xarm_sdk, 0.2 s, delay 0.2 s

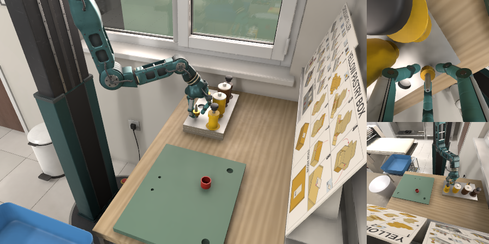R 389 227 70, 0 0 -100, -89 -47 0, 39, tips 0 -27 152, 24 14 153, -24 14 153. Base. Camera 793 -720 810, -35 71 -61, 90 44 -1
arm.set_servo_cartesian([388.7, 226.5, 70.5, -179.8, -0.2, -62.3])
arm.set_gripper_position(223)
arm.move_thumb(0.0, -27.3, 152.1)
arm.move_index(24.3, 14.0, 152.8)
arm.move_middle(-24.0, 13.9, 152.6)
base.move(0.0, 0.0, 0.0)

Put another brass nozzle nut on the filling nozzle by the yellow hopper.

arm.set_servo_cartesian([387.8, 226.0, 70.4, -179.9, -0.2, -62.3])
arm.set_gripper_position(170)
arm.move_thumb(0.0, -23.3, 153.1)
arm.move_index(19.3, 11.0, 152.8)
arm.move_middle(-19.0, 10.9, 152.6)
